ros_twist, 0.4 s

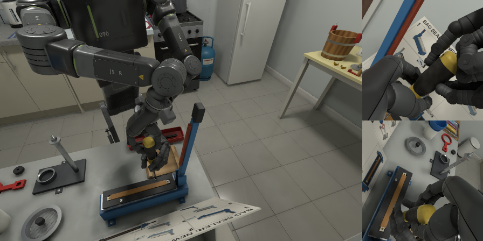R 542 -84 251, 9 13 -99, -40 -90 -16, 25, tips 15 26 124, 24 65 125, 6 67 125, -10 43 56, -22 42 51. L 559 -101 194, 65 -75 -17, -76 -65 0, 8, tips 15 -35 125, 24 -58 126, 6 -58 125, -10 -40 66, -22 -39 60. Base. Camera 877 -176 659, -63 38 -68, 52 85 -1

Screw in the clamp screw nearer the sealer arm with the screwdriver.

right_twist: {linear: {x: -0.001, y: 0.004, z: -0.007}, angular: {x: 0.00, y: 0.00, z: 0.18}}
right_gripper: {position: 0.012}
right_thumb: {thumb_x: -0.005, thumb_y: -0.052, thumb_z: 0.015}
right_index: {index_x: 0.003, index_y: 0.026, index_z: 0.007}
right_middle: {middle_x: 0.000, middle_y: 0.025, middle_z: 0.008}
right_ring: {ring_x: 0.000, ring_y: 0.000, ring_z: 0.000}
right_little: {little_x: 0.000, little_y: 0.000, little_z: 0.000}
left_twist: {linear: {x: 0.000, y: 0.000, z: 0.000}, angular: {x: 0.00, y: 0.00, z: 0.00}}
left_gripper: {position: 0.008}
left_thumb: {thumb_x: 0.000, thumb_y: 0.000, thumb_z: 0.000}
left_index: {index_x: 0.000, index_y: 0.000, index_z: 0.000}
left_middle: {middle_x: 0.000, middle_y: 0.000, middle_z: 0.000}
left_ring: {ring_x: 0.000, ring_y: 0.000, ring_z: 0.000}
left_little: {little_x: 0.000, little_y: 0.000, little_z: 0.000}
cmd_vel: {linear: {x: 0.000, y: 0.000}, angular: {z: 0.000}}
